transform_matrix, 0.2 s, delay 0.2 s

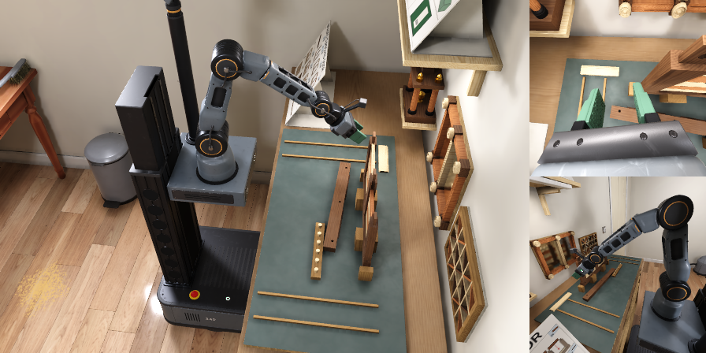R 563 65 208, 73 8 -68, 19 -98 9, 46. Base. Camera 459 -1241 1322, -12 69 -72, 99 14 -3
matrix: 0.657 0.189 0.730 0.563 0.192 -0.978 0.081 0.065 0.730 0.087 -0.678 0.208; gripper: 0.046
base: 0.000 0.000 0.000

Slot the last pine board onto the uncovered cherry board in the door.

matrix: 0.818 -0.303 0.489 0.598 -0.372 -0.927 0.049 0.127 0.439 -0.222 -0.871 0.181
